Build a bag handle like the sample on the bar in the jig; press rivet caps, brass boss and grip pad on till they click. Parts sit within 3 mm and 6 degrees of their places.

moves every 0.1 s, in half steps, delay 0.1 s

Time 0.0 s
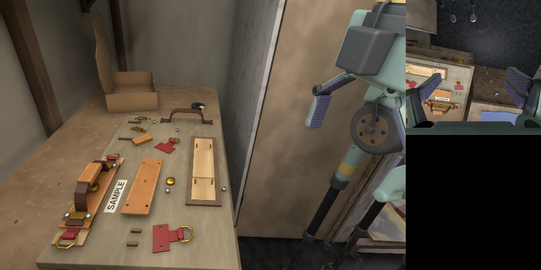C532 R545538303500600500519500402120e621516275

hold
R498500502
R497502506500498500460e487508493
R486508518500494500460e477508493
R474516533500488500460e463504492
R462524551500484500460e449496496
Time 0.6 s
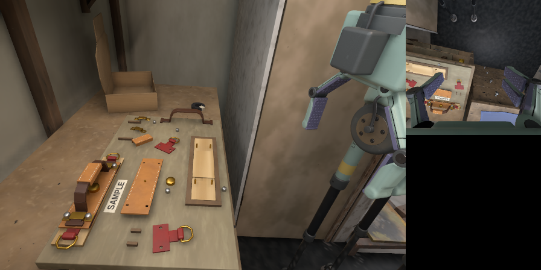C532 R544539305500600500521500402111e619517274

R449532566500482500465e433496496
R444540575500480500500e424494501
R441546579500480500500e416496504
R439548581500478502500e417488512
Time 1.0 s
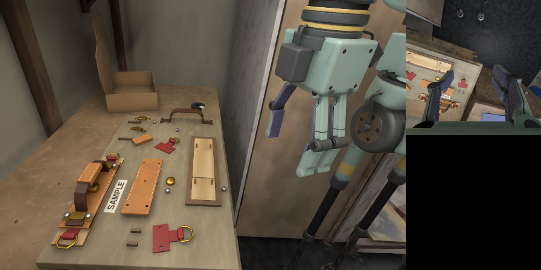C532 R534546319500600500534500406075e605516273

R441546579500478502500
R441546579502480502500e411498518
R439546581502480502500e395520518
R439548580502480502500e390532523
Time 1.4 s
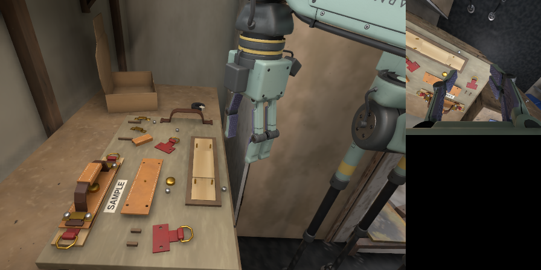C532 R521556336501600499548499412068e585513277

R439548581500478502500e397520534
R441546579500478502500e404524539
R440546577500480502500e406532543
R437548580502480502500
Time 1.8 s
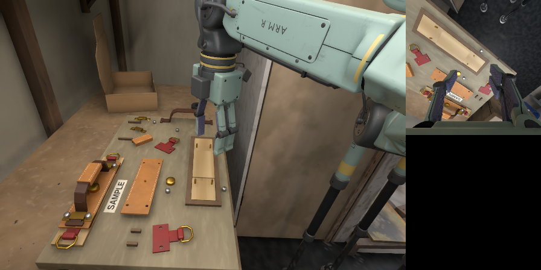C532 R508566354501600499562499421068e562518284

R437548580502480502500
R439546580500478502500
R441546579500478502500
R440546577500480502500
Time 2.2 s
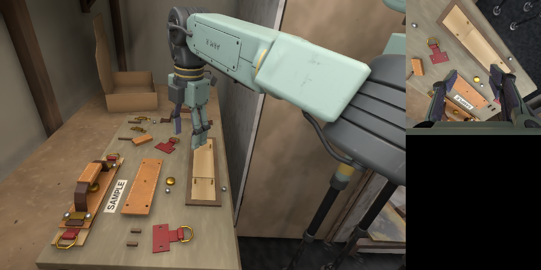C532 R494577372501600500573499432068e544522297

R442546573500480502500
R447544566502480502500
R460542551502484502500
R473534531500490502500
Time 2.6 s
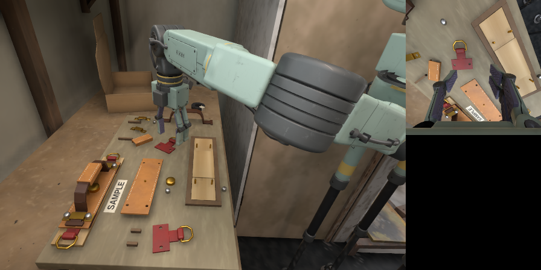C532 R482587388501600500583499444068e531526312

R486524516500494502500
R494516505
R498508500
hold
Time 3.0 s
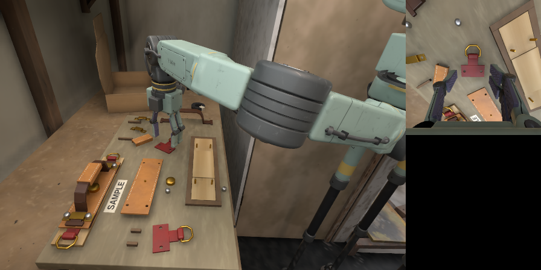C532 R478593393500600500586499449068e527529317

hold
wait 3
R498506498
R498512498
R500524498
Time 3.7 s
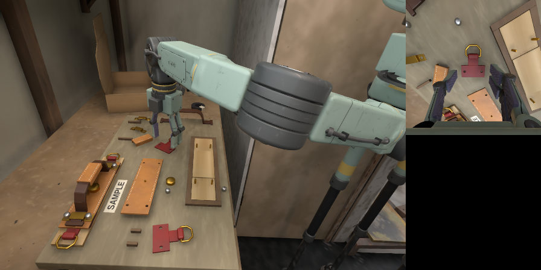C532 R478594392500600500586500449068e527529317

R500530500
R500526500
R500516500
hold
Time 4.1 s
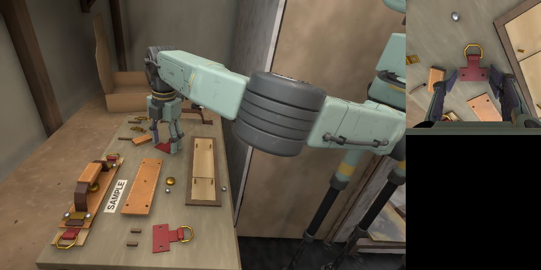C532 R478599392500600500586500449068e527532317

R500502500
hold
R500502500500502500490
R500502500500502500490
R500502500500500500479
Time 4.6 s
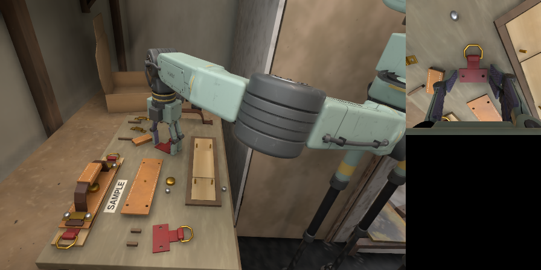C532 R478600392500600500585500448068e527532316

hold
hold
hold
hold
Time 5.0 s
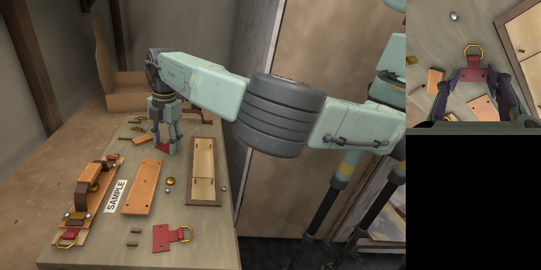C532 R478599392500600500585500448058e527532316

hold
hold
hold
R500498500
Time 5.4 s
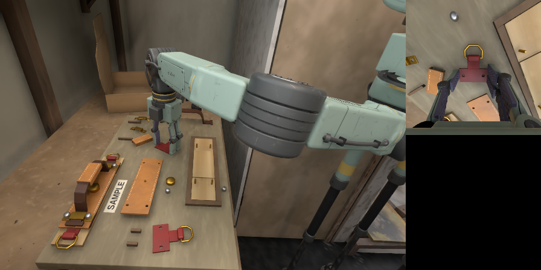C532 R478599392500600500585500448057e527532316

R502490500500498500500
R512472501500488500500
R526456501500478500500
R551458502500470500500
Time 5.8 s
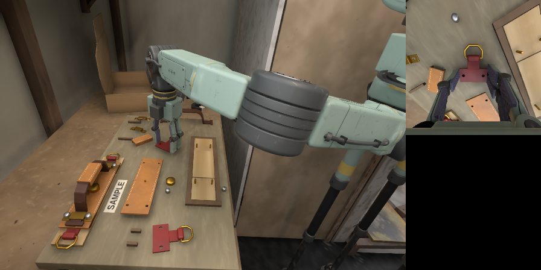C532 R479597392500600500587500451057e527530316

R573470502500466500500e521480473
R585482502500466500500e518498468
R587494502500466498500e517498472
R577500501500466498500e516492480
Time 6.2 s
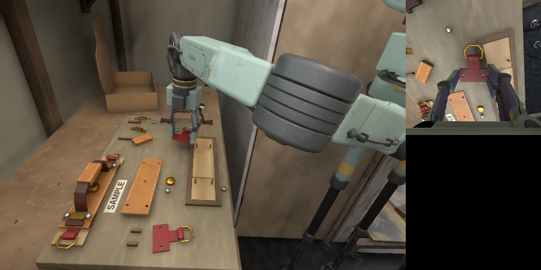C532 R494590393499600500597501474057e532526311

R559502501500468498500e510500485
R538504500502474498500e503516488
R516506500500486498500e495522493
R504510502500494498500
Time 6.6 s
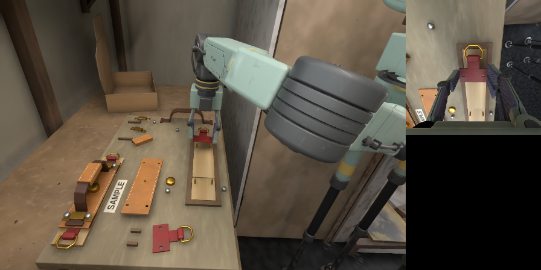C532 R507590393499600500600501497057e535526307

R500514502
R500510500
hold
hold
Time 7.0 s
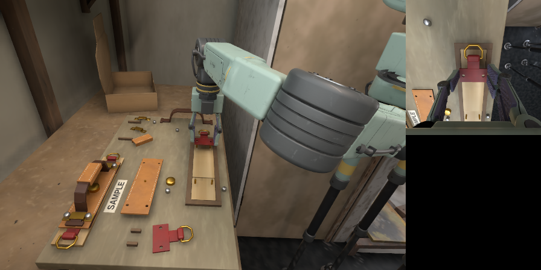C532 R507592393500600500600500500057e534528307

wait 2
R500504500
R500508500
R500518500
R500524500
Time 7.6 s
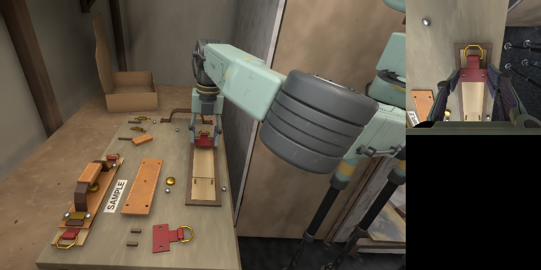C532 R507593393500600500600500500057e533529307

R500520500
R500512500
R500506500
hold
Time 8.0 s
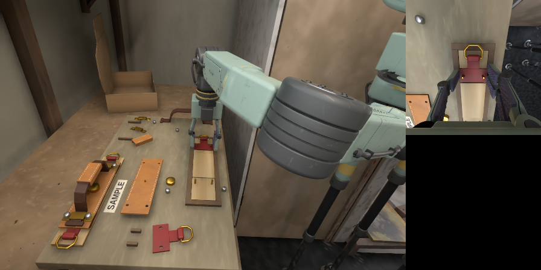C532 R507597393500600500600500500057e533531306

hold
R500500500500500500510
R500500500500500500509
hold
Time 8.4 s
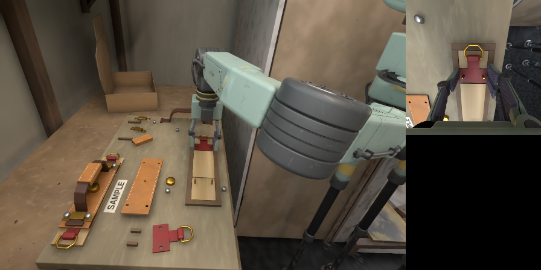C532 R507597393500600500600500500059e533531306

hold
hold
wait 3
R500494500
R500484498500496500500
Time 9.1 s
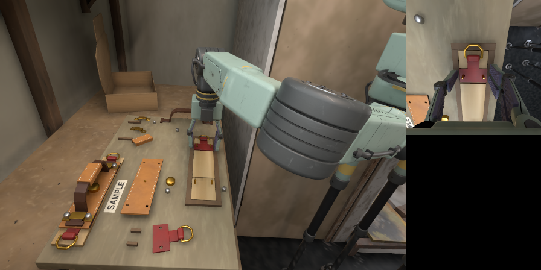C532 R507597393500600500600500500066e533531306

R497470494500486500500
R497464488500474500500
R493472477500466500500
R490486463500464500500
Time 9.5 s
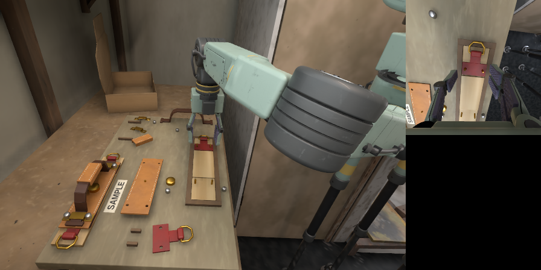C532 R507591391500600500599500514066e535527306

R486496449500464500500
R485498441500464500500
R484500433500462500500
R482500430500462500500
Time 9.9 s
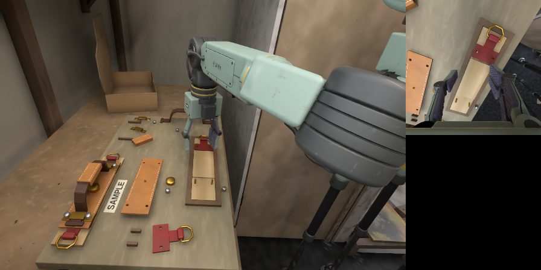C532 R504590380500600500591500541066e541525299

R480500428500462500500
R482500430500464500500
R482500430498462500500
R482500432498462500500
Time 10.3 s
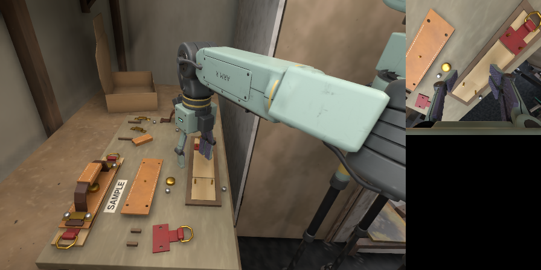C532 R500590364500600501576500565066e550525290

R480500430500462500500
R482500430500464500500
R482500430500464500500
R480500428498462500500
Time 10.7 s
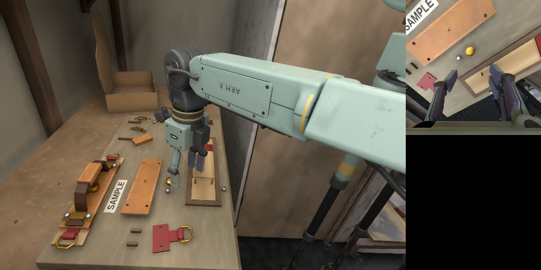C532 R496590348500600501554500584066e558524284

R482502428498462500500
R482500432500464500500e524506483
R482500432500464500500e518528480
R482500432500464500500e516532480
